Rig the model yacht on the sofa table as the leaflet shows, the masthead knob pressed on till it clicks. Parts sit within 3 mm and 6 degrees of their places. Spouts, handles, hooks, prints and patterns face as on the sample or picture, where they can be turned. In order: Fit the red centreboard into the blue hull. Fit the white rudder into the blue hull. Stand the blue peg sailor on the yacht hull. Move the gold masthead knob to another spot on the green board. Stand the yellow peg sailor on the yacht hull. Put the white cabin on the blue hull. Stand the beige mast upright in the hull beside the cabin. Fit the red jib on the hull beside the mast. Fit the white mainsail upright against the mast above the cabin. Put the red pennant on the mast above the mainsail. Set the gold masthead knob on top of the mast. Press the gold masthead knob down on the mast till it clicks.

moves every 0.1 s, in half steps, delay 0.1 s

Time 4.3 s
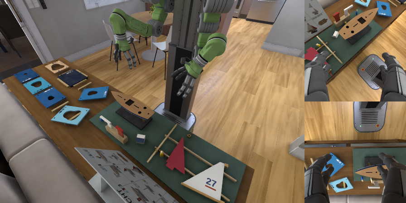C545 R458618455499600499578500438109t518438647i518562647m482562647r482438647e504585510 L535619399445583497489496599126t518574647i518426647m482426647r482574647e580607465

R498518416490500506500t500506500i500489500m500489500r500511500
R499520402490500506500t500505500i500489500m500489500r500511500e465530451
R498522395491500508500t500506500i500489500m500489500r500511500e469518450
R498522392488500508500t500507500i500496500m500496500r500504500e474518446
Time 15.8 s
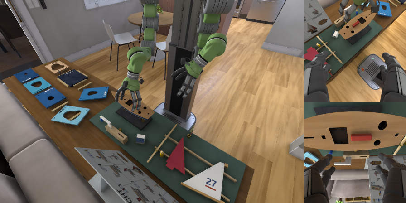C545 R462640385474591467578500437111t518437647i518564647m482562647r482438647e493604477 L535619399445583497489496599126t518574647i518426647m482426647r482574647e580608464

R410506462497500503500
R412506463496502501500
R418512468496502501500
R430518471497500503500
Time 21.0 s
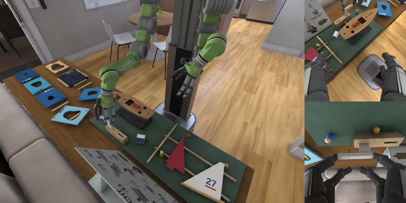C545 R433654372473590465577499437081t518452646i518549646m482517643r482483643e482600465 L535619398445583497489496599126t518574647i518426647m482426647r482574647e580607465

R503446500
R507442499
R522452494
R538466488
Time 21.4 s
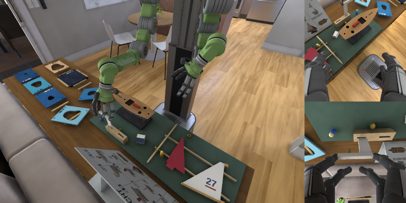C545 R434643372473590465577499437081t518452646i518549646m482517643r482483643e482598464 L535619399445583497489496599126t518574647i518426647m482426647r482574647e580607465

R557484479
R574502472
R588512467
R594514468
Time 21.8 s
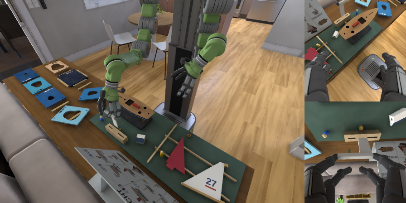C545 R447641367473590465577499436081t518452646i518549646m482517643r482483643e487598461 L535619398445583497489496599126t518574647i518426647m482426647r482574647e580607465

R598510475
R599502488500498500500
R598492502
R596482512502500499500
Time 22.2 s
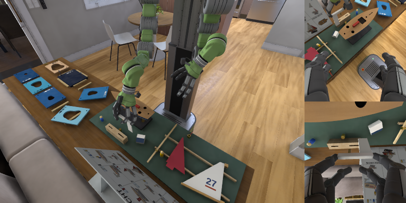C545 R468643362473590465578499437081t518452646i518549646m482517643r482483643e495598460 L535619398445583497489496599126t518574647i518426647m482426647r482574647e580607465

R593472524
R590470533e533498522
R578476538e527500524
R563488538502498499500e520504525
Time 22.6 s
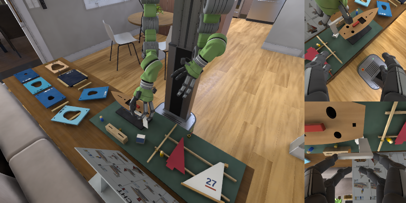C545 R488637367473590466577499437081t518452646i518549646m482517643r482483643e502599464 L535619398445583498489496599126t518574647i518426647m482426647r482574647e580607465

R542506532e513508523
R524516524503500500500
R510522518
R501520510
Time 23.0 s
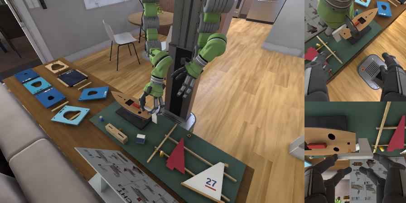C545 R497639373473590467578500437081t518452646i518549646m482517643r482483643e504600469 L535619398445583498489496599126t518574647i518426647m482426647r482574647e580607465

R498514504
R500506503
R500502503
hold
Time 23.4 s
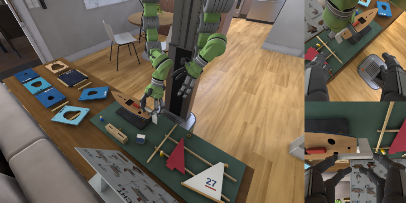C545 R496642374473590467578500437081t518452646i518549646m482517643r482483643e504601469 L535619398445583497489496599126t518574647i518426647m482426647r482574647e580607465

hold
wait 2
R497500503
R497502503498500501500
R498506504
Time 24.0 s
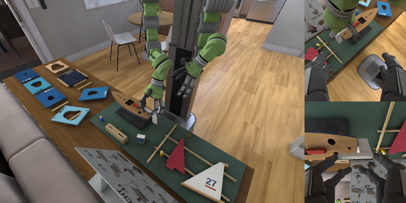C545 R496642374473590467578500437081t518452646i518549646m482517643r482483643e504601470 L535619398445583497489496599126t518574647i518426647m482426647r482574647e580607465

R498508504498500501500
R500508503
R500508503
R500508503
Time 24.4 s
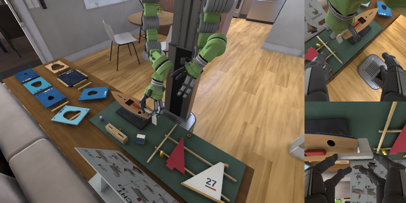C545 R496644374472590466578500437081t518452646i518549646m482517643r482483643e504602470 L535619398445583497489496599126t518574647i518426647m482426647r482574647e580607465

R500510503
R501510502
R501506502
R500504503
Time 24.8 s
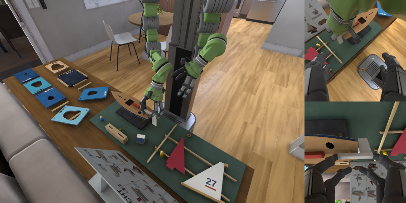C545 R496647374472590466578501437081t518452646i518549646m482517643r482483643e504602471 L535619398445583497489496599126t518574647i518426647m482426647r482574647e580607465

R500504503
hold
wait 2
R500500503t500506500i500491500
R500502503t500499500i500500501
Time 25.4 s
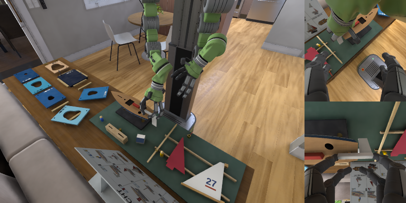C545 R496647374472590466578500437081t518452646i518549646m482517643r482483643e504603471 L535619398445583497489496599126t518574647i518426647m482426647r482574647e580607465

Ri500501500m500501500r500499500
Rt500498500i500501500m500502500r500498500
Rt500498500i500502500m500503500r500497500
Rt500497500i500502500m500504500r500496500
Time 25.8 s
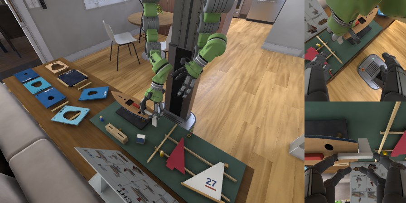C545 R496648374472590466578500437086t518450646i518551647m482518644r482482643e504603471 L535619398445583497489496599126t518574647i518426647m482426647r482574647e580607465

R500496503t500493500i500507500m500515502r500485502
R500492503t500489500i500512500m500527503r500473503
R500484503t500488500i500513500m500534503r500466503
R501476502t500494500i500508500m500525501r500475501
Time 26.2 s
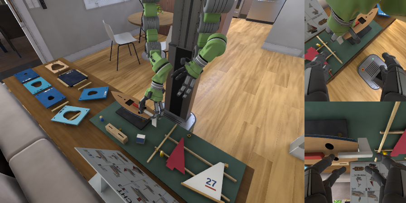C545 R496646374472590466578500437109t518438646i518563647m482544647r482456647e504602471 L535619398445583497489496599126t518574647i518426647m482426647r482574647e580607465

R500468500t500499500i500501499r500486499
R498466501t500503500i500497500m500505499
R500474503t500504500i500496500
R500482503t500504500i500496500r500499500
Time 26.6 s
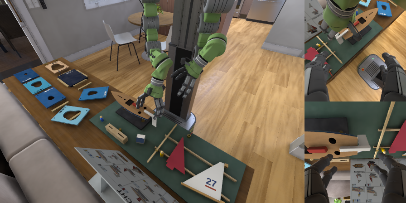C545 R496640374472590466578500437108t518439647i518563647m482557647r482443646e504601470 L535619398445583497489496599126t518574647i518426647m482426647r482574647e580607465

R500490503i500496500m500501500
Ri500497500
Ri500498500
hold
Rt500502500i500497500m500497500r500503500
R497498503501496502500t500508500i500492500m500492500r500509500
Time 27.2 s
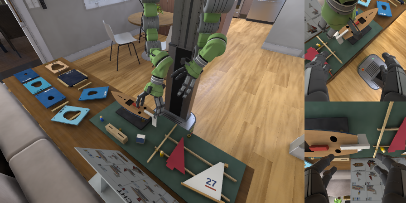C545 R496639374472590466578500437100t518442646i518558647m482557647r482443646e504601470 L535619398445583497489496599126t518574647i518426647m482426647r482574647e580607465

R493498504503492503500t500512500i500488500m500488500r500513500
R486498505505486503500i500488500m500488500r500513500
R481496506508478506500t500506500i500488500m500488500r500512500
R475494508509472508500t500504500i500488500m500488500r500512500
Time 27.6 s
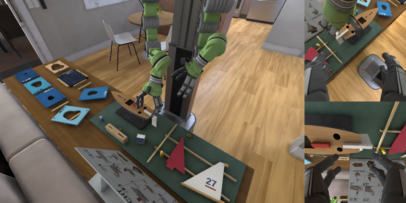C545 R493639375473590467584505446075t518454647i518544646m482544647r482458646e503600470 L535619398445583497489496599126t518574647i518426647m482426647r482574647e580607465

R471496510512468508500t500505500i500488500m500488500r500512500
R471496510514468509500t500507500i500488500m500488500r500511500
R470496508512468511500t500509500i500495500m500495500r500505500
R470498508512466511500t500512500i500495500m500495500r500504500
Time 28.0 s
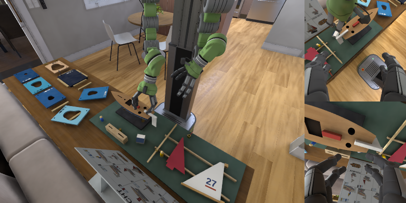C545 R487638376475592469594515468054t518462647i518531647m482531647r482470647e501600470 L535619398445583497489496599126t518574647i518426647m482426647r482574647e580607465

R470498508514466509500t500501500i500498500m500498500
R468498509514468509500t500503499i500491498m500491498r500509498
R468498509514468509500t500503500i500498500m500498500r500501500
R468500509514466509500
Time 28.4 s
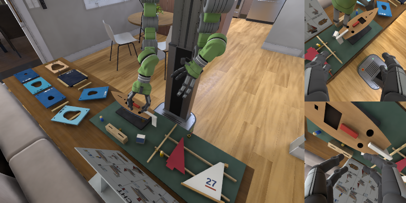C545 R480638378476593472597524494042t518468646i518526646m482525646r482475646e498598470 L535619398445583497489496599126t518574647i518426647m482426647r482574647e580607465

R468500509512466511500t500504501i500502501
R468502509512468511500t500502500i500496500m500497500r500503500
R467502508512468511500t500505499i500491498m500491498r500509498
R465504509514468509500t500501500i500501500m500501500r500499500
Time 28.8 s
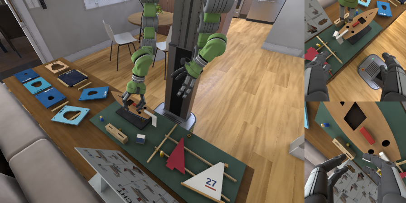C545 R473639379475594475593530521035t518472646i518524646m482523646r482476646e496597469 L535619398445583497489496599126t518574647i518426647m482426647r482574647e580607465

R464506508515468511500
R464506508512466511500
R465508509512466511500
R465508509514466509500
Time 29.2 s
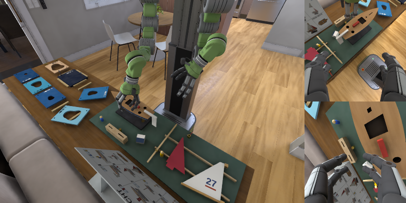C545 R465641381474594478582533546039t518472647i518527646m482527646r482473646e494596469 L535619398445583497489496599126t518574647i518426647m482426647r482574647e580607465

R463508509514468509500
R463510509512468511500
R463512509512468511500
R463510509512466511500
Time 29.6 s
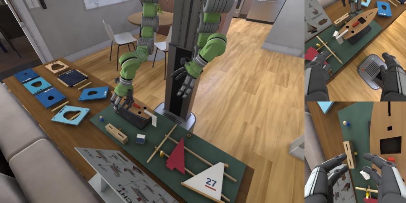C545 R457643382472594481565533568039t518472647i518527646m482527646r482473646e491596468 L535619398445583497489496599126t518574647i518426647m482426647r482574647e580607465

R463510509514466509500
R463510509514468509500
R463510509512468511500
R460510509512466511500
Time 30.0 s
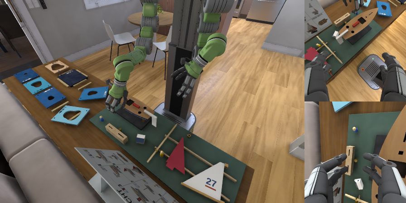C545 R448645384470594483544529585039t518472647i518527646m482527646r482473646e489595468 L535619398445583497489496599126t518574647i518426647m482426647r482574647e580607465

R460512509514466509500
R460512509514468509500
R458512510512468511500
R458510510512468511500
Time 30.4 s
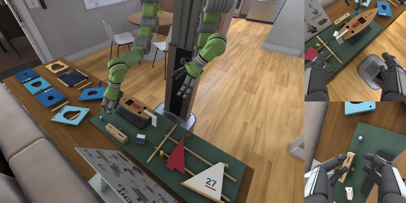C545 R439648385467593485519522596039t518472647i518527646m482527646r482473646e486594467 L535619398445583497489496599126t518574647i518426647m482426647r482574647e580607465

R460512509512468511500
R460512509512466511500
R458514510514466509500
R455514510514468509500
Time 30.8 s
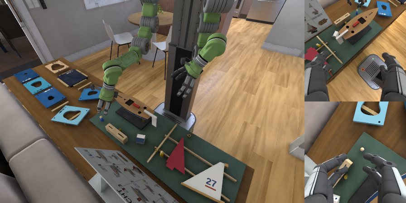C545 R430651387464592486493513599039t518472647i518527646m482527646r482473646e483594467 L535619398445583497489496599126t518574647i518426647m482426647r482574647e580607465

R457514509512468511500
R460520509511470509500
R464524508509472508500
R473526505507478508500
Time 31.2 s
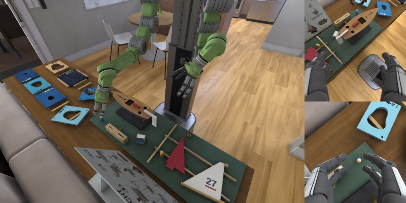C545 R421656388462591485471503596039t518472647i518527646m482527646r482473646e480594466 L535619398445583497489496599126t518574647i518426647m482426647r482574647e580607465

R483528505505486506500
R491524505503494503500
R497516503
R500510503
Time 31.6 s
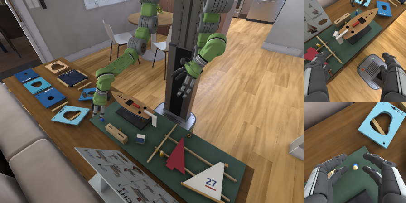C545 R418661389461591485465500594039t518472647i518527646m482527646r482473646e479595466 L535619398445583497489496599126t518574647i518426647m482426647r482574647e580607465

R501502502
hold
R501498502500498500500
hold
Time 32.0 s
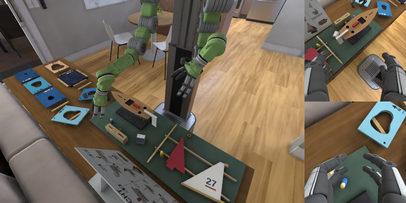C545 R418662389461591485464500593039t518472647i518527646m482527646r482473646e479595466 L535619399445583497489496599126t518574647i518426647m482426647r482574647e580607465

hold
R510500499500504500500
R520498496500510500500
R534498494500516500500
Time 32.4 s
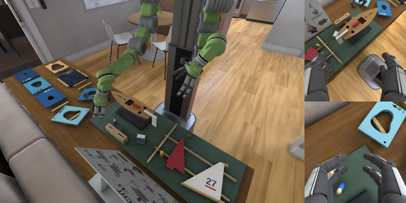C545 R420662388460591486467500594039t518472647i518527646m482527646r482473646e480595465 L535619399445583497489496599126t518574647i518426647m482426647r482574647e580607465

R546498492500520500500
R558498487500526500500
R563498484500530500500
R560498487500528500500
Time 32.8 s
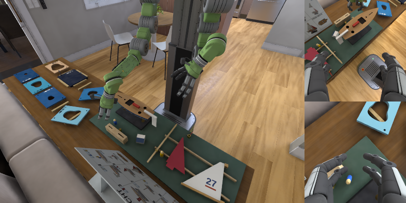C545 R432662386458591494485500599039t518472647i518527646m482527646r482473646e484594461 L535619399445583497489496599126t518574647i518426647m482426647r482574647e580607465

R552500489500522500500
R536498492500516500500
R523498496500510500500
R511498501
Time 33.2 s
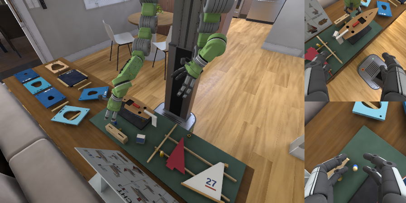C545 R440662384457590499498500600039t518472647i518527646m482527646r482473646e487593458 L535619398445583497489496599126t518574647i518426647m482426647r482574647e580607465

R504500502
hold
hold
R500510503500502500500t500503500i500498500m500497500r500502500
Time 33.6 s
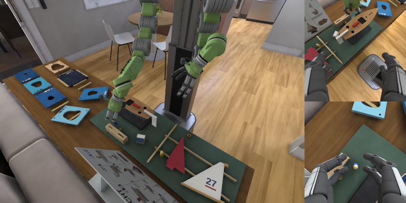C545 R440662384458591499498500600039t518472647i518527646m482527646r482473646e487593458 L535619398445583497489496599126t518574647i518426647m482426647r482574647e580607465

R501522502t500505500i500495500m500495500r500504500
R501528502t500505500r500504500
R501524502t500505500i500495500m500495500r500504500
R500520503i500496500r500504500
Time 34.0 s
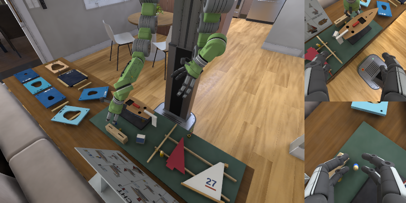C545 R441667384458591500499499600028t518478647i518523646m482522646r482477646e487593457 L535619398445583497489496599126t518574647i518426647m482426647r482574647e580607465

R500512503i500498500r500502500
Rt500505498i500493498m500493498r500507498
Rt500501500i500499500m500499500r500501500
Rr500501501
